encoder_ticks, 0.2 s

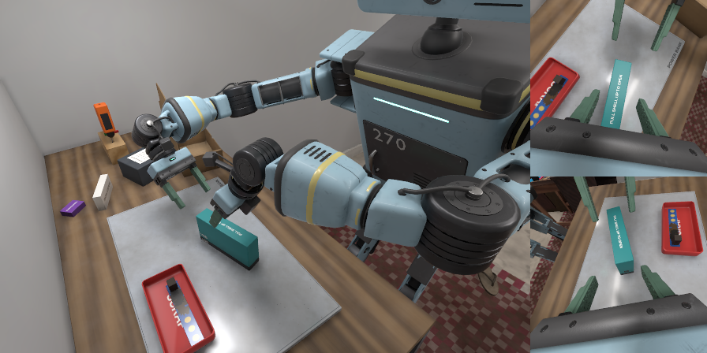R joints 92 46 -63 62 -63 95 -93, 558 -300 124, -20 69 -70, 96 29 0, 76. L joints 110 0 -89 75 -96 59 2, 531 -167 144, 15 -49 -86, -96 -29 0, 66. Torso joints 424. Base. Camera 736 298 591, -46 -68 -57, -81 58 -3
3091,2575,1336,2749,1330,3124,989,76,3299,2051,1030,2901,958,2714,2068,66,424,0,0,2048

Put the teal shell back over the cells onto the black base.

3091,2575,1336,2749,1329,3124,989,76,3323,2087,1046,2953,971,2737,2084,66,424,0,0,2048
